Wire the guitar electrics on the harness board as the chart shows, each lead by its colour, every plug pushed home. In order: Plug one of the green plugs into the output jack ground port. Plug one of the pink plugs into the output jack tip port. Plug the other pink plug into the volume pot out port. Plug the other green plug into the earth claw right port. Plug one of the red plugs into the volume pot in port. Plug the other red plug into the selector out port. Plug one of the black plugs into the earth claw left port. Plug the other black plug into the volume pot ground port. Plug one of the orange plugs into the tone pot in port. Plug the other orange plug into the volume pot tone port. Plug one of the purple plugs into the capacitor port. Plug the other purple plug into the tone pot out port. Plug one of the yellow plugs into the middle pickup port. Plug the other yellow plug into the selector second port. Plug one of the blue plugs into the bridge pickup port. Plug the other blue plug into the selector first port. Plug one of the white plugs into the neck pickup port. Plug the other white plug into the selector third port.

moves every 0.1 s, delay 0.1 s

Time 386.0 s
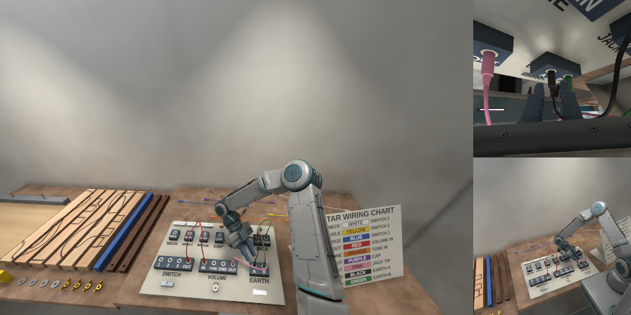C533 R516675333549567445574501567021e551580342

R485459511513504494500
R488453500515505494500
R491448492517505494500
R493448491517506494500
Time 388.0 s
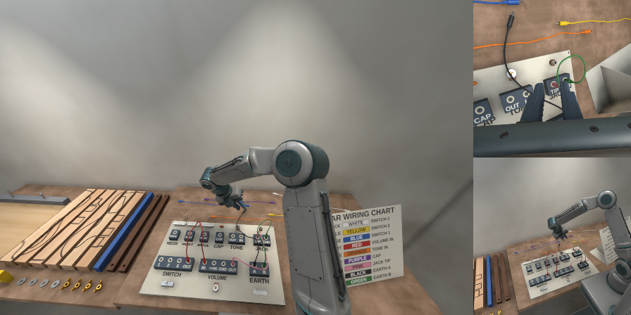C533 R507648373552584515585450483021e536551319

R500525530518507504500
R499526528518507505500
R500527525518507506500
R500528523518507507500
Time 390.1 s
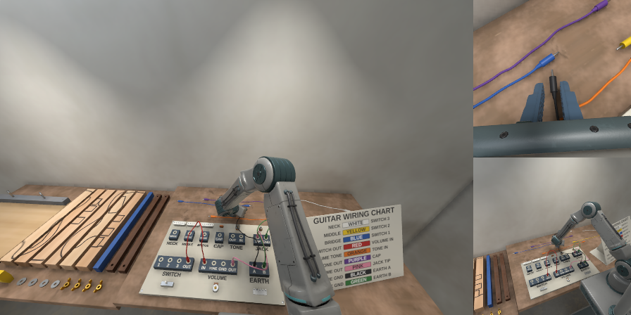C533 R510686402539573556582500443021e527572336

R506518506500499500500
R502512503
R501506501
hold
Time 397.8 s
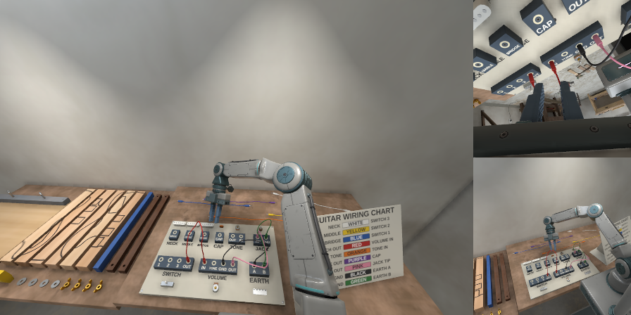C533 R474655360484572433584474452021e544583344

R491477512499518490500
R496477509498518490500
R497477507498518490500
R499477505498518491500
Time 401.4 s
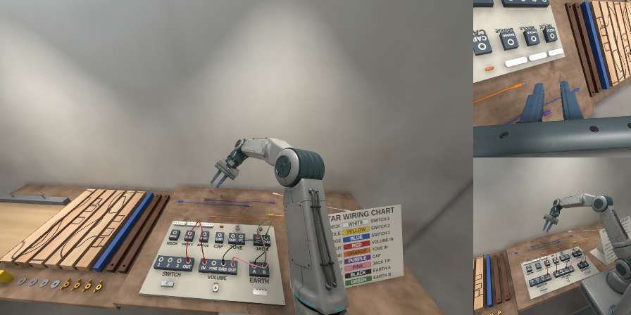C533 R473633393438575476422444528021e541561330

R504524498490518499500
R504523499490518499500
R503523498490517499500
R503523498490517500500
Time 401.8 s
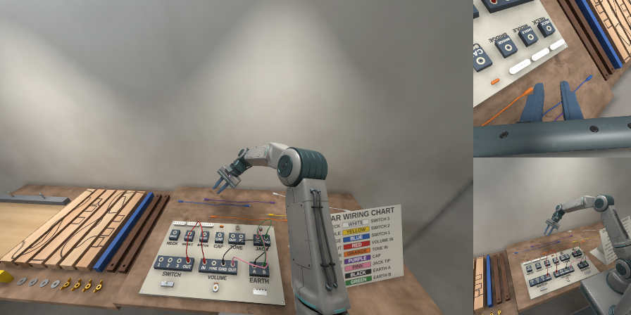C533 R474642392434573482432451554021e542561330

R503524499490518500500
R504524500489518500500
R503523500489517501500
R502523500489517501500
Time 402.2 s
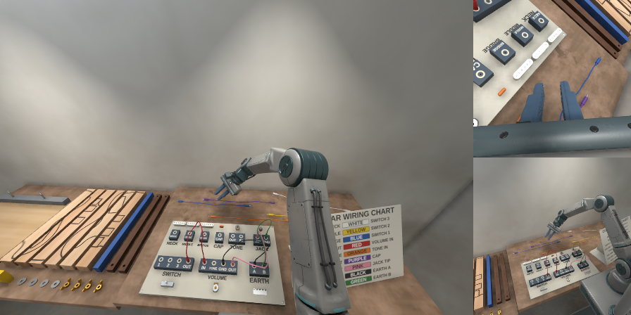C533 R475652392431571488447461576021e544562331

R502523500489517501500e507508506
R501523500489517501500
R501524500489517502500
R501524500488517502500
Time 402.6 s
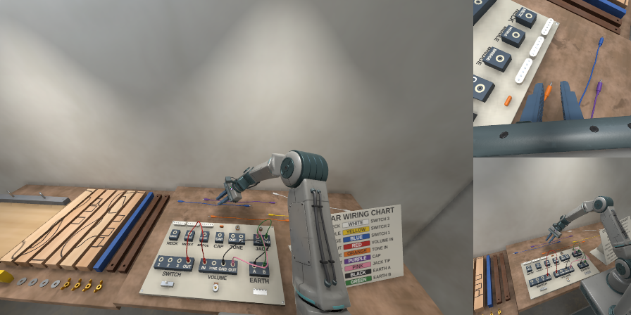C533 R476661392427568494468473591021e546566333

R501523501488516502500
R500523501488516503500
R500524502489516503500
R500526502490513503500
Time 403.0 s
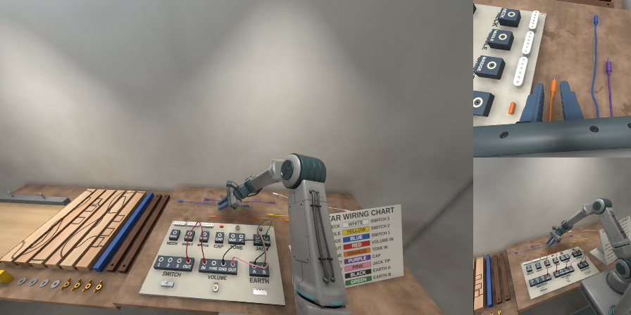C533 R476671393425566500490489599021e548570336

R500526502493509502500
R500519502496505501500
hold
R500500500
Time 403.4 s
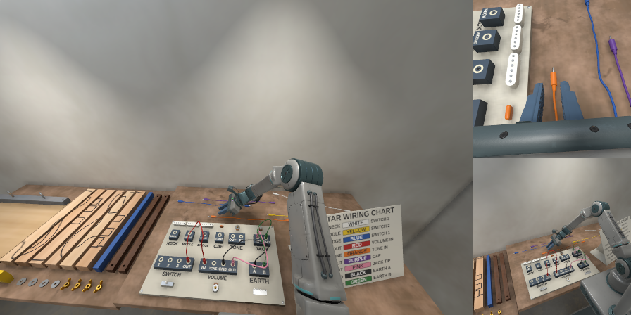C533 R476680393423563503504500600021e549577340

hold
hold
R491505501
R483511501500501500500
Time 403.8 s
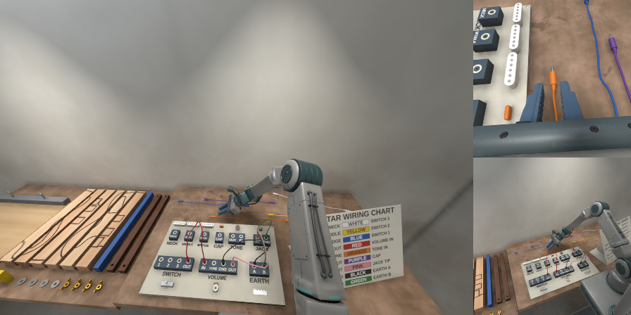C533 R476680394423564504505500600021e549577340

R477517501
R479519501
R485519501
R491519501
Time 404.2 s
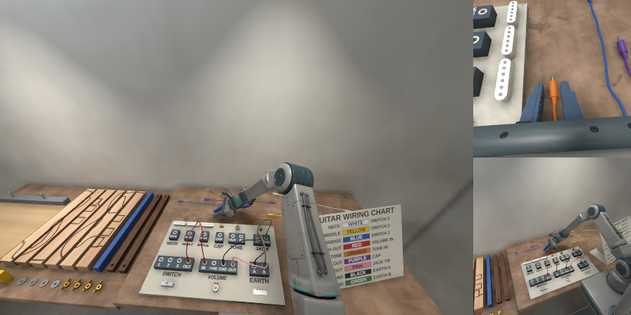C533 R468687394423563504505500600021e546583343

R496513500
R498506500
R500501500
hold
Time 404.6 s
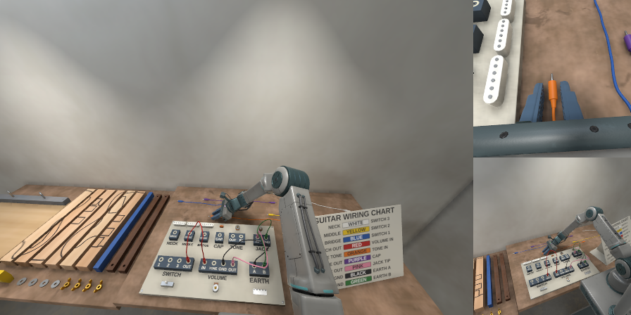C533 R466692394423563504505500600021e544587346

R501500500500500500479
hold
R500500500
hold
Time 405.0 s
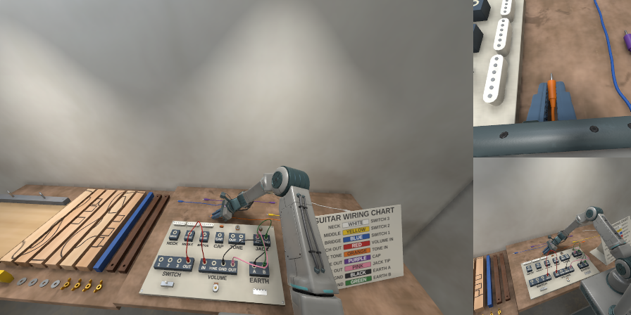C533 R466692394423563504505500600010e545587346

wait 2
R501488501498500497500
R502477502496501494500
R504471504493501489500
R506475505491501486500
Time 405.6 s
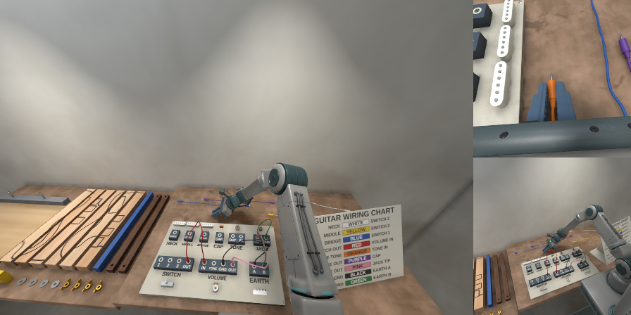C533 R467686395426568503506503600010e541583344

R509478508490502483500
R512480509490502483500
R515483509490503482500
R518486506490503482500
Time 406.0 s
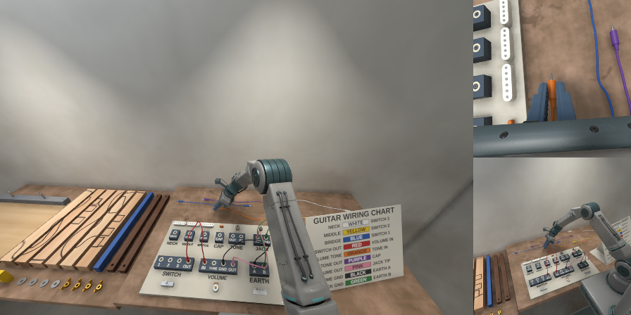C533 R471677398443582494511515598010e527574338

R517488498491503482500
R517490491492503482500
R515492485492504482500
R513494482492504482500
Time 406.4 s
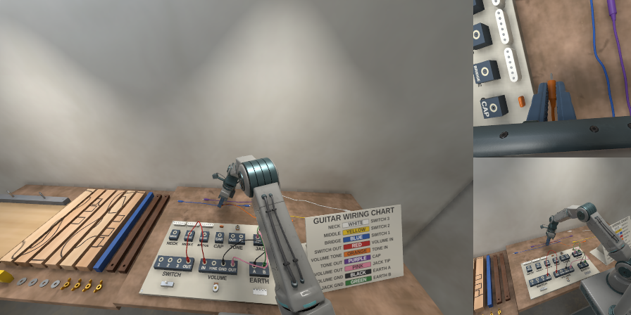C533 R478673396465592485520523595010e516572334

R511495479493504481500
R510496478494503481500
R509496478494503481500
R509497479494504481500
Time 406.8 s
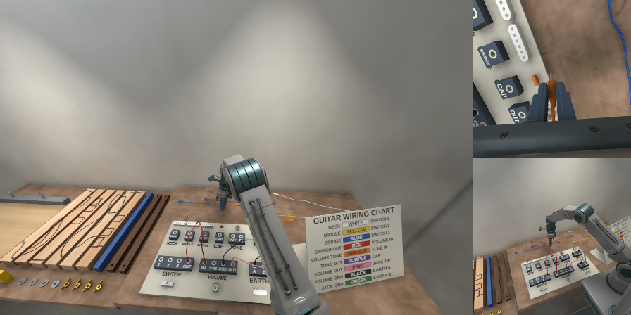C533 R482671388488597478531525592010e507570329

R509498479495504481500
R509499478496504481500
R509499478496503481500
R510500479496503480500
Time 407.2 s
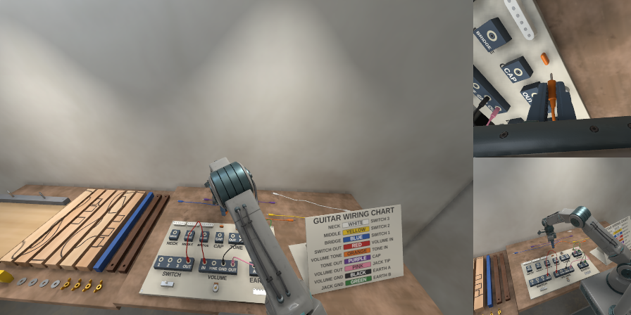C533 R486670380512595472543521588010e498570324

R512503481497503480500
R513505482497503480500
R514506483498503480500
R515507483499503481500
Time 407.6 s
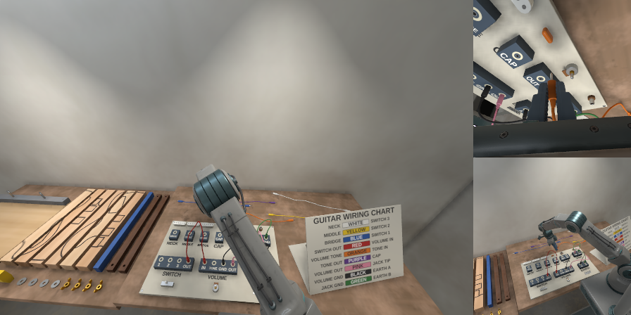C533 R491671372536587467551512585010e489573320

R520507481499502483500
R526507479499502487500
R530508478500501492500
R529507480
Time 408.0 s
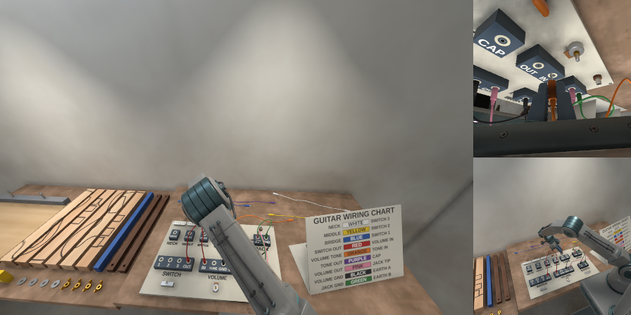C533 R499675364553577464555501584010e483577317

R519504487
R508501495
hold
hold
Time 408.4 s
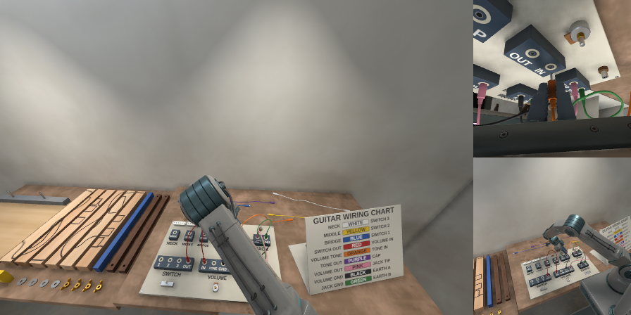C533 R506676360554577465555500584010e483574315

R500500500
hold
hold
hold
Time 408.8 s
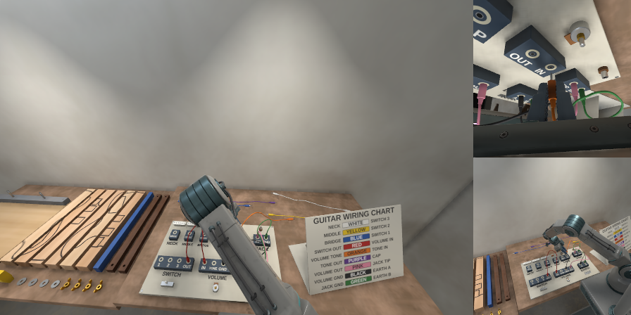C533 R506676360554577465555500584010e483574315

R500502500499500500500
R501504500
R501506500
R501507500
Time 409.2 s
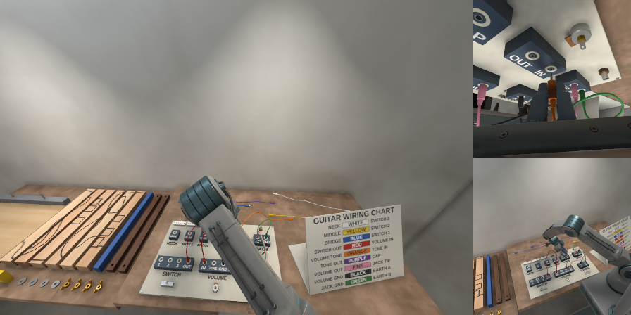C533 R506677360554576464555501584010e483575315

R500508500
R500509500
R500509500
R500510499
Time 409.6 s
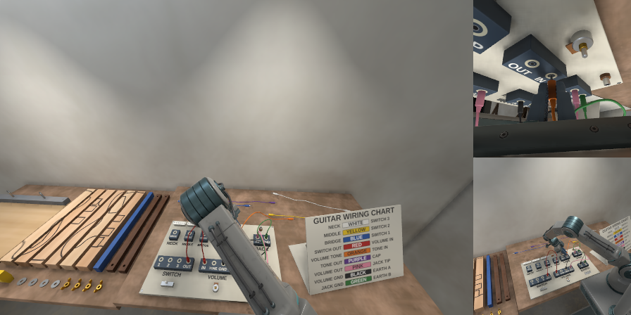C533 R506680360554576464555501584010e482577316

R501512499
R503514498500500501500
R503512498
hold
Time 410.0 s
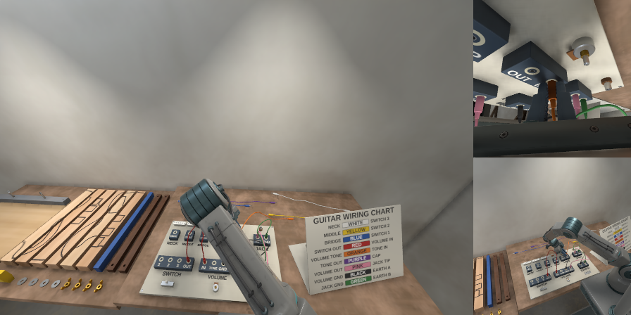C533 R506683361554576464555500584010e482579318

hold
R501505499500500501500
R500501500500500500511
R500500500
hold
